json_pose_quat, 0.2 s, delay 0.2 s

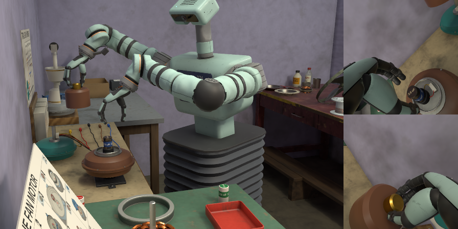R 478 -261 301, 0 1 -100, 98 -21 0, 20, tips 12 22 104, 19 58 106, 3 52 104. L 474 -32 210, -1 0 -100, -91 42 1, 47, tips 13 -10 105, 20 -68 105, 5 -69 105. Base. Camera 1165 979 527, -67 -70 -24, -72 69 0
{"right": {"position": [0.478, -0.261, 0.301], "rotation": [0.002, -0.779, -0.627, -0.002], "gripper": 0.020, "thumb": [0.012, 0.022, 0.104], "index": [0.019, 0.058, 0.106], "middle": [0.003, 0.052, 0.104]}, "left": {"position": [0.474, -0.032, 0.210], "rotation": [0.001, 0.538, -0.843, -0.003], "gripper": 0.047, "thumb": [0.013, -0.010, 0.105], "index": [0.020, -0.068, 0.105], "middle": [0.005, -0.069, 0.105]}, "base": [0.000, 0.000, 0.000]}

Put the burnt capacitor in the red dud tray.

{"right": {"position": [0.478, -0.261, 0.302], "gripper": 0.005, "thumb": [0.016, 0.044, 0.096], "index": [0.017, 0.038, 0.099], "middle": [0.004, 0.050, 0.103]}, "left": {"position": [0.486, -0.031, 0.196], "thumb": [0.013, -0.009, 0.105]}}
